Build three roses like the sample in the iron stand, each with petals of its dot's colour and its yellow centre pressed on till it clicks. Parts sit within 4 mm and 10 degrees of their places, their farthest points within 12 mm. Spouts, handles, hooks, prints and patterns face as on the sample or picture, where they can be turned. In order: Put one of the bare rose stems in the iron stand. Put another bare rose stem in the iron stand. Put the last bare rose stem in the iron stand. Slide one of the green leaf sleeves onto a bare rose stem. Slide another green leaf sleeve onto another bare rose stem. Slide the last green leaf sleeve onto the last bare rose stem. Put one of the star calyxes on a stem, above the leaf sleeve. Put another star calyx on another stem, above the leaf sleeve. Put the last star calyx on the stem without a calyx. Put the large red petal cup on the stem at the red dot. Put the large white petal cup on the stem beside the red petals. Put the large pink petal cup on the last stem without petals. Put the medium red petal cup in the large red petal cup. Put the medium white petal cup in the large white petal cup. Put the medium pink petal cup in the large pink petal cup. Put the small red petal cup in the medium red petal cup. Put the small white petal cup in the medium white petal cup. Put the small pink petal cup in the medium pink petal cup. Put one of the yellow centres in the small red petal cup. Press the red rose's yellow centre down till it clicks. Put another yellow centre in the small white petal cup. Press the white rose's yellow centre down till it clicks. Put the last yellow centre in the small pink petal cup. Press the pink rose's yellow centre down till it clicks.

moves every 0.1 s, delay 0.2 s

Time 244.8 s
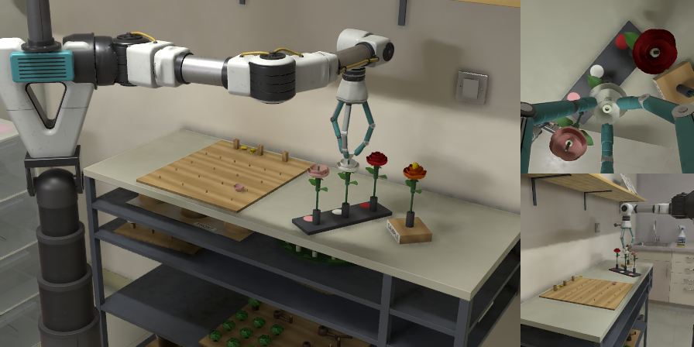C523 R564679719500600500563500422029t500479699i517510699m481511699e508608648

R498507500
R498507500
hold
hold
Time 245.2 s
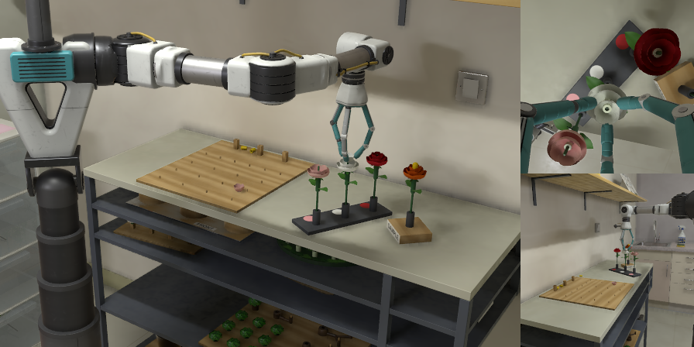C523 R563682719500600500563500422029t500479699i517510699m481511699e508608648

hold
hold
Ri499500500
R499498501i500500501m500500501
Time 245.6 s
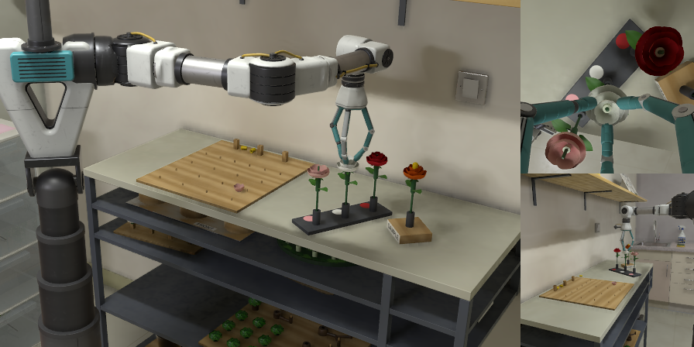C523 R563683719500600500563500422029t500479699i517510699m481511699e508608648

Rt500499500i501500500m499501500
Rt500498500i502501500m498501500
Rt500497500i502501499m498501499
Rt500497500i504502500m498501500
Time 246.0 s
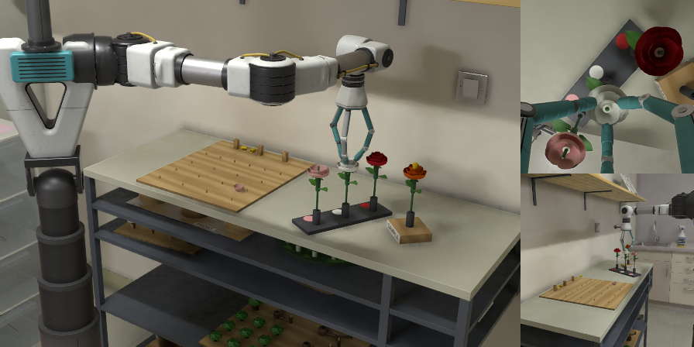C523 R563683719500600500563500422031t500478699i518510700m480511700e508608648

R498498500
hold
R498495500t500497500i503502500m497502500
R499489501
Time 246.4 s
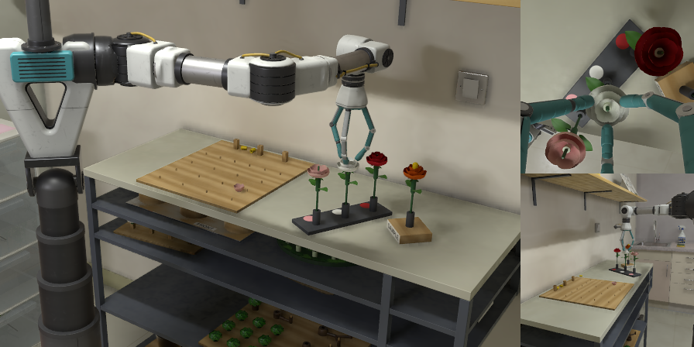C523 R563682719500600500563500422037t500475699i522512700m479512700e508608648

R495486503500499500500m498501500e502501504
R488487507500498500500
R476493514500495500500
R462501522500492500500
